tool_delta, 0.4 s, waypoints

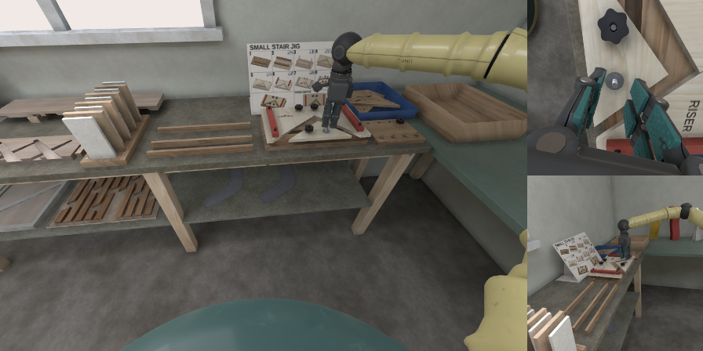R 245 403 697, 0 100 1, 21 -1 98, 34. Base. Head -2 45. Camera 494, 0 71 71, 100 0 0

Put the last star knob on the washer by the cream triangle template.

R450529483500500472504 B500500500
